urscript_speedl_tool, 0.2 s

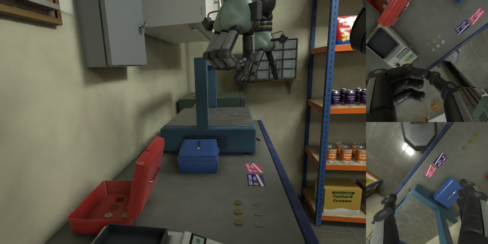R 272 48 853, 0 100 0, -84 0 -55, 126, tips 0 -75 145, 23 74 147, 0 74 147, -23 74 147. L 113 25 511, 0 100 0, 84 0 55, 0, tips 0 -1 144, 23 -10 109, 0 -13 113, -23 -10 109. Camera 385, -1 22 98, 100 6 0

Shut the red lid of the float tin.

speedl(in_tool([0.000, 0.000, 0.000, 0.00, 0.00, 0.00]), a=5) # right
rq_move(0) # right
set_thumb([0.000, 0.000, 0.000]) # right
set_index([0.000, 0.000, 0.000]) # right
set_middle([0.000, 0.000, 0.000]) # right
set_ring([0.000, 0.000, 0.000]) # right
speedl(in_tool([0.007, -0.009, 0.015, 0.02, 0.01, -0.02]), a=5) # left
rq_move(255) # left
set_thumb([0.000, -0.007, -0.002]) # left
set_index([0.000, 0.000, 0.000]) # left
set_middle([0.000, 0.005, -0.017]) # left
set_ring([0.000, 0.000, 0.000]) # left
